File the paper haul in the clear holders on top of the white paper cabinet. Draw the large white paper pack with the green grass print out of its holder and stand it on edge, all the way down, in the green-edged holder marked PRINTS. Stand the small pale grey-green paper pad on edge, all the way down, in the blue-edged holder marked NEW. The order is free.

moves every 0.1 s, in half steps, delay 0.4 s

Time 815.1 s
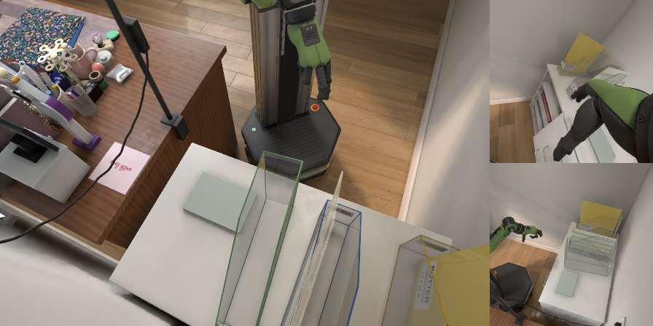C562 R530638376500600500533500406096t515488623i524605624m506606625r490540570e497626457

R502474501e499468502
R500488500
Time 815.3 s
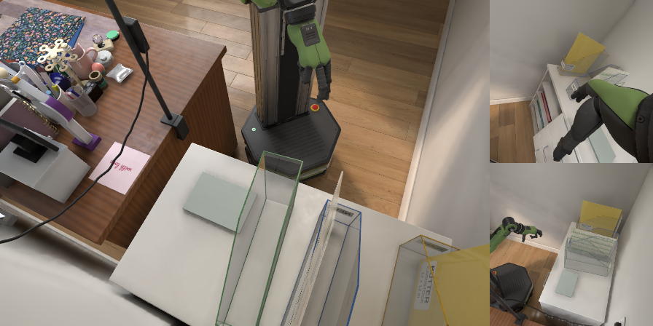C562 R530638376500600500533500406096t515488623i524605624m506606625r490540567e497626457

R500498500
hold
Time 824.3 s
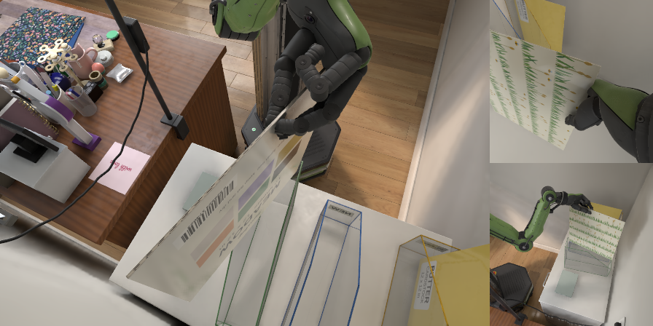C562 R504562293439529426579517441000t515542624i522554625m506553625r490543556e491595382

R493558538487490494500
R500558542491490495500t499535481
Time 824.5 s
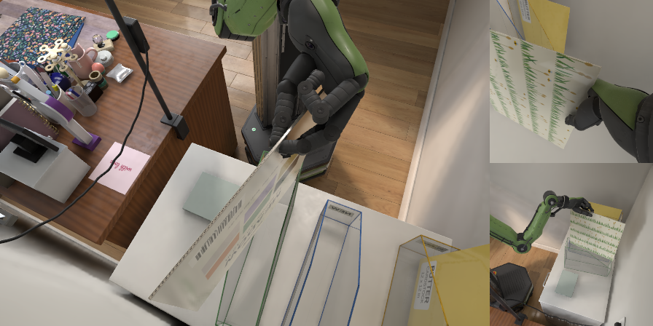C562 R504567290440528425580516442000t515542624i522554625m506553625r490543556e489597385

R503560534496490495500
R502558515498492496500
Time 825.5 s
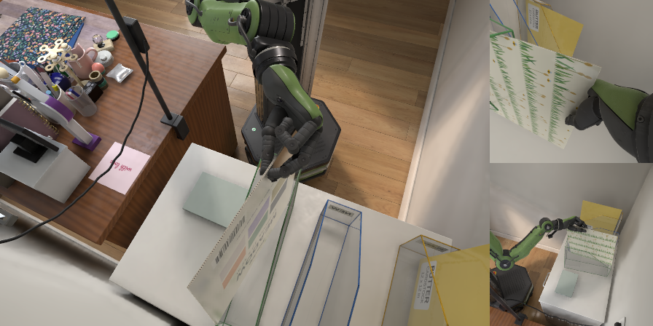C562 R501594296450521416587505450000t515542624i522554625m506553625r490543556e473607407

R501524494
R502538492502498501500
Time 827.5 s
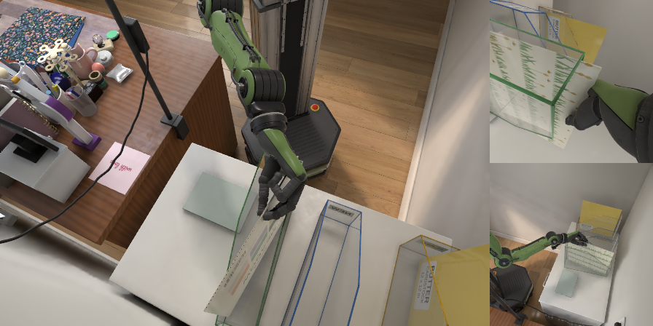C562 R499626292451533419586506450000t515542624i522554625m506553625r490543556e478611411

Rt501500500i500499500m500499500
Rt500499500i500502500m500501500
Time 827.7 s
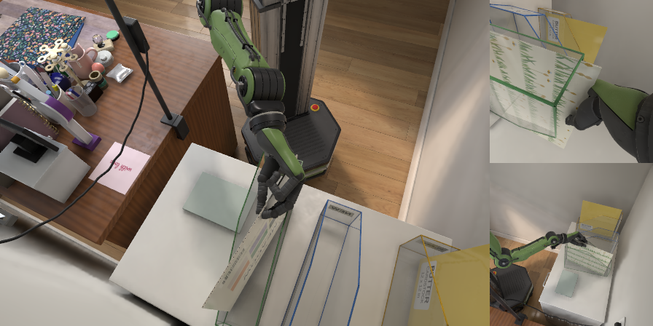C562 R498627293450536421586505449000t514542624i522554625m506553625r490543556e478611411

Rt500498500i500503500m500503500
Rt499497499i500504499m500504499
Rt499492499i500508500m500508499r500499502
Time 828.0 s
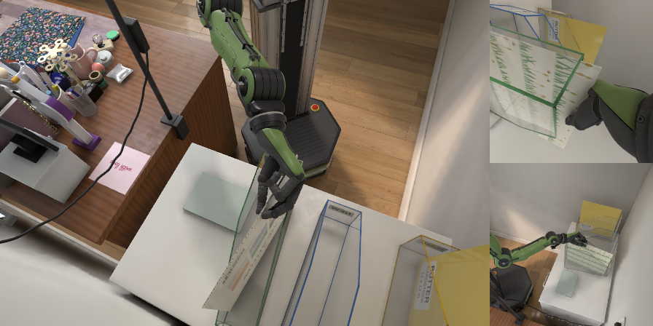C562 R498627293450536421586505448000t515541624i523555625m506553625r490543556e478611411

Rt500487500i500511501m500511500r500499505
Ri501508500r500499506
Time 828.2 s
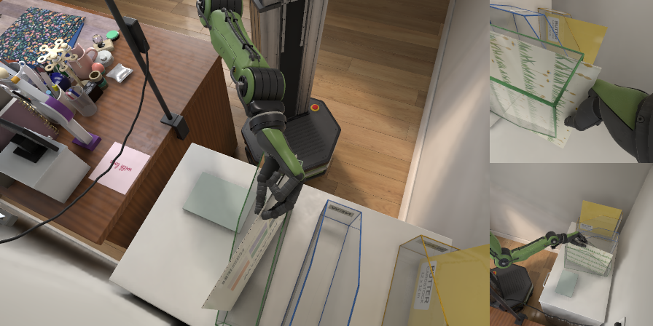C562 R498627293450536421586505448001t515539625i523556625m506554626r490543556e478611411

Rt500494500i501504500r500499506
Rt500498500m501502500r500499505
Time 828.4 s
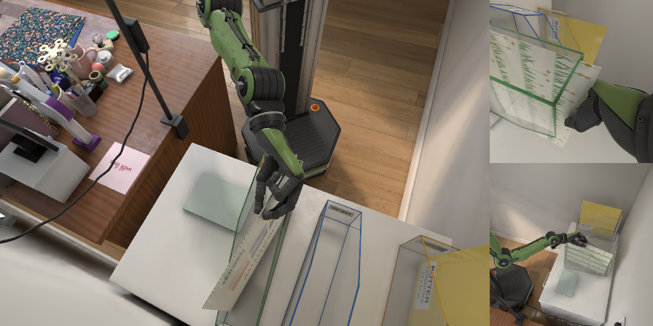C562 R498627292450536421586505448003t515539624i523557625m506556625r490543556e478611411

Rr500499504
hold
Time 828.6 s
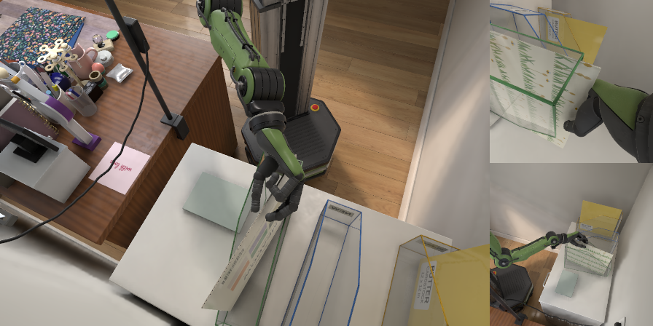C562 R498627292450536421586505448020t515530624i523565626m506564625r490542559e478611411

R502494501
R504482505498500499500
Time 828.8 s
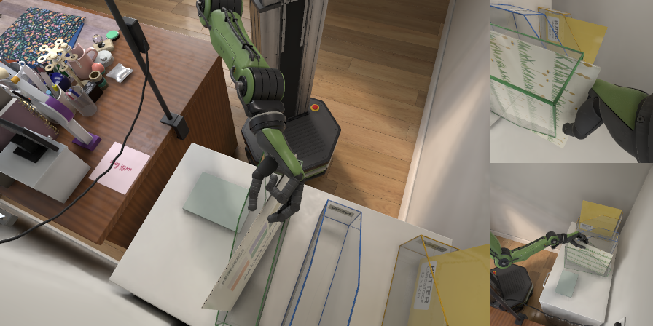C562 R498627292450536421586505448025t515527624i523567625m506567625r490541563e478611411

R506470509499500497500
R507464511499502497500
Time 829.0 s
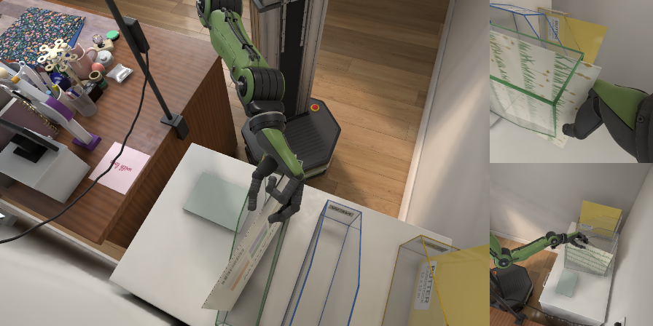C562 R498627292450536421586505448026t515526624i524568625m507567625r490540565e478611411

R505470508499502497500
R502484504
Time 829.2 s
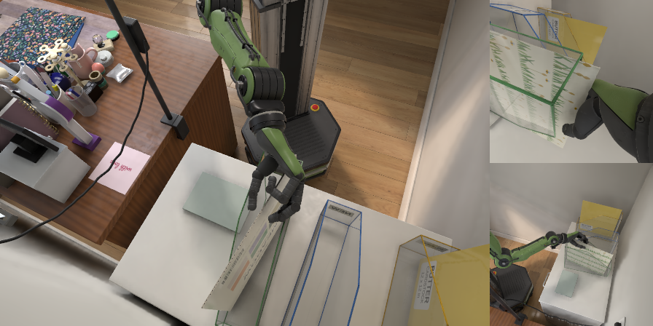C562 R498626293450536421586505448027t515526624i524568625m507567625r490540566e478611411

hold
hold
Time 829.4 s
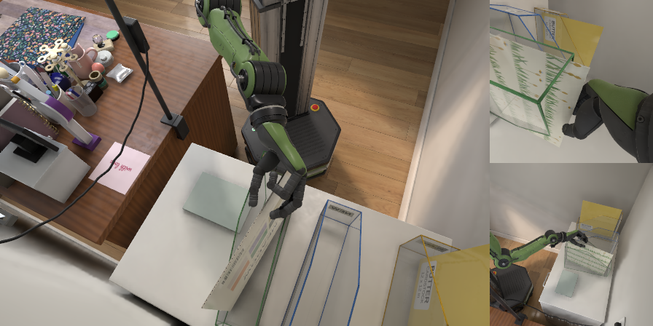C562 R499623294450536421585504448027t515526624i524568625m507567625r490540566e477611411

R487492499500506488500t500496500i500504500m500504500
R473484498500512477500t500487500i500513500m500513500
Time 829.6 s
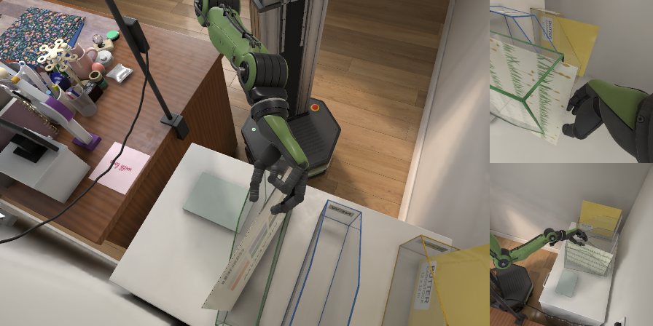C562 R499620294450536421585503448027t515526624i524568625m507567625r490540566e477610411

R457476497501518463500t500480500i500520500m500520500
R447476498504524455500t500475500i500525500m500525500
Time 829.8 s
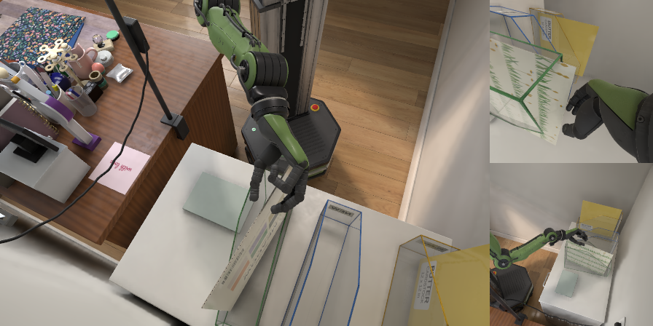C562 R499620294450536421585503448027t515526624i524568625m507567625r490540566e477610411

R437480499504528451500t500475500i500524500m500525500
R433490502507530450500t500482499
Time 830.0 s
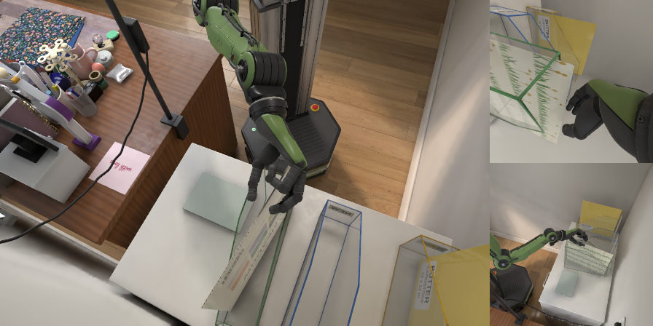C562 R498619294450539422584499446030t515524624i524570625m507570625r490540566e476610411

R436508505509532451500
R438528509510532452500i500502500
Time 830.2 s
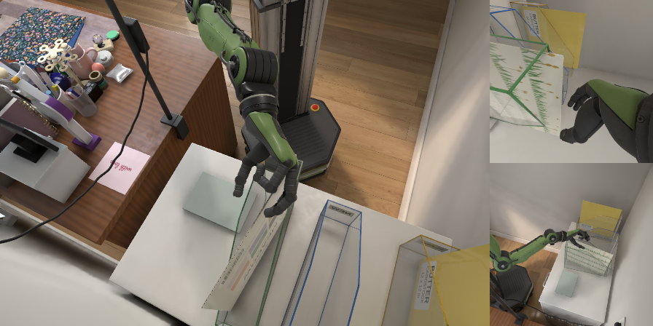C562 R493617294451546426579488440057t515511625i524583626m507583626r490540566e472608410

R442558514513534452500
R447582517516536451500
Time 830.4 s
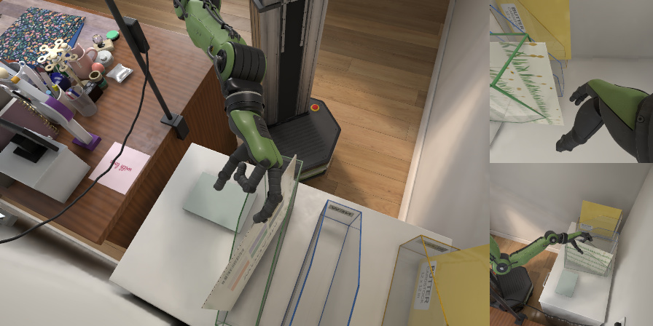C562 R487615294452556432569476432090t515495625i524600626m507600626r490540566e466605410

R460602523517536452500
R473610526517534457500
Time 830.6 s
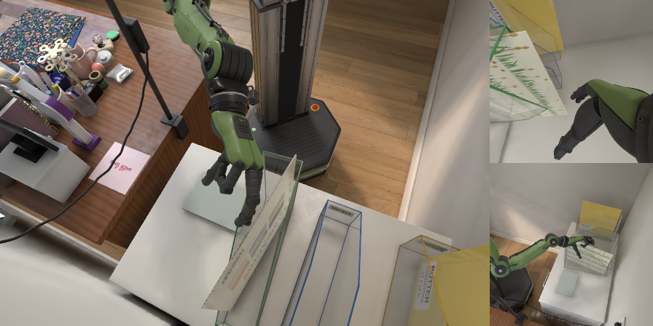C562 R480617295455566439556468424096t515490624i524603625m507604626r490540566e461602410

R486616531518532459500
R494618534516530463500
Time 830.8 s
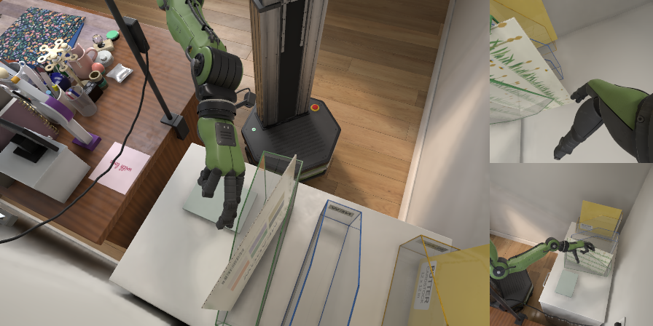C562 R475624297461576448541463416096t515489623i524603625m507604626r490540566e458600411

R499618532516528465500
R502618532514526469500
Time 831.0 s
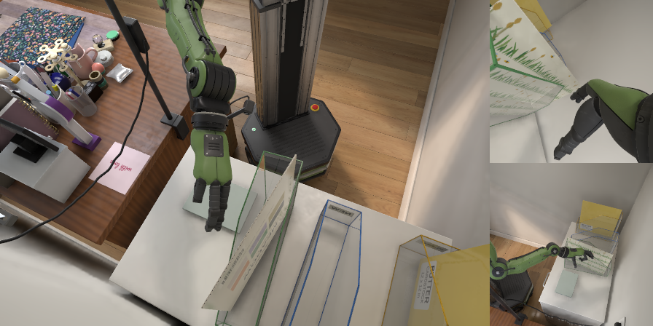C562 R471635300468585457523464410096t515489623i524602625m507604626r490540566e457601412

R504618528515524472500
R503618523514522478500
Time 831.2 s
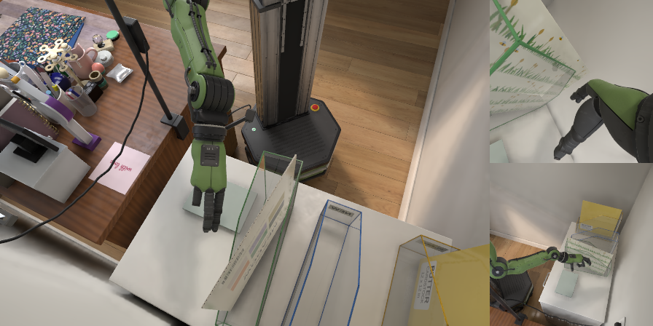C562 R470648303476591466508467406096t515489623i524602625m507604626r490540566e460603413

R503604511516514489500
R501588503520504503500
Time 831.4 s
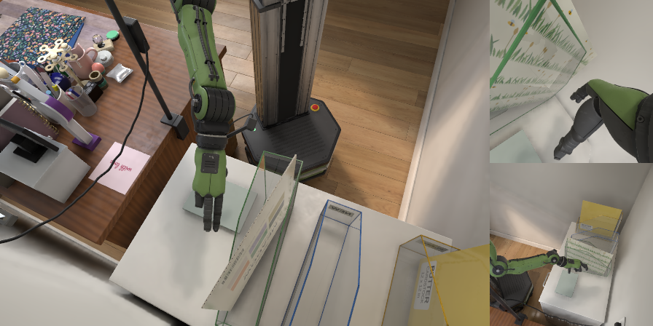C562 R470660307484595473495472404096t515489623i524602625m507604626r490540566e463605414

R499562497526494516500
R498544499530488520500
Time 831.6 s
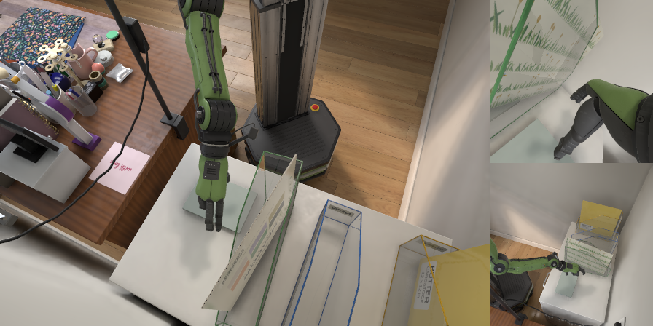C562 R471672310491597479485478404096t515489623i524602625m507604626r490540566e468608414

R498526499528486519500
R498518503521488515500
